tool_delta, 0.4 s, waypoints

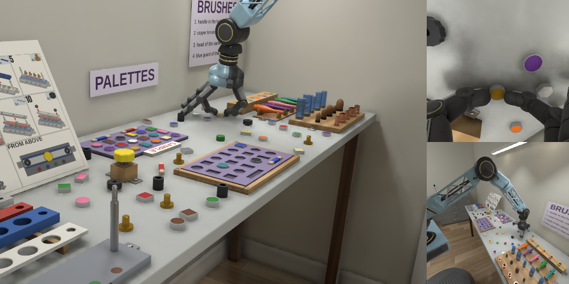R 46 369 1564, -7 99 15, -100 -6 -6, 19, tips 0 -23 158, 30 119 162, 0 19 160, -30 119 162. Camera 375, 2 29 96, 100 -6 0

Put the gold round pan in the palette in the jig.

R499501491500500501498t500501500i500500499m500499499r500500499
